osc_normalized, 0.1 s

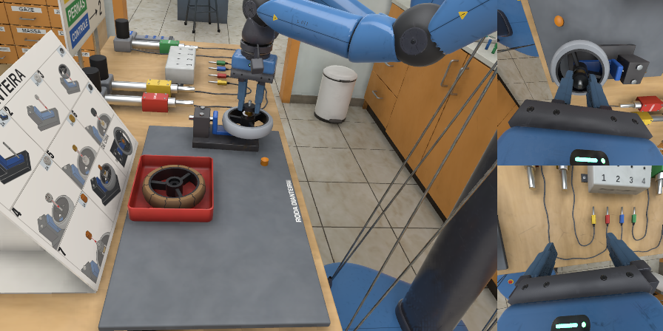R 474 -430 162, 40 -22 -89, 10 -96 28, 94. L 499 -161 114, 0 0 -100, 97 -26 0, 29. Camera 617 651 532, -13 -80 -59, -99 9 10

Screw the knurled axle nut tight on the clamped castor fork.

[0.000, 0.000, 0.000, 0.000, 0.000, 0.000, -1.00, 0.000, 0.000, 0.000, 0.000, 0.000, -0.312, 0.99]
